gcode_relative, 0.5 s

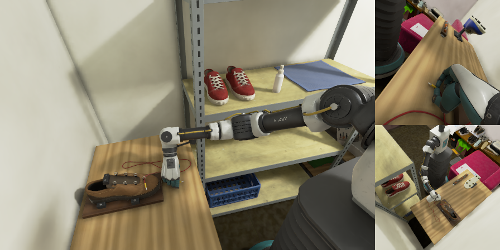R 399 -473 -1, 1 3 -100, 32 95 4, 0, tips 18 37 106, 19 52 108, 6 44 68, -10 40 61, -21 39 55. Base. Camera 501 34 734, -26 -74 -62, -93 37 -6

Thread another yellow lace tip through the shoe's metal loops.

G91 G1 X-0.9 Y0.3 Z19.3
M100 (middle) 0.1 1.1 -2.9
M100 (ring) 0.2 0.8 -3.8
M100 (little) -0.5 1.8 -2.5
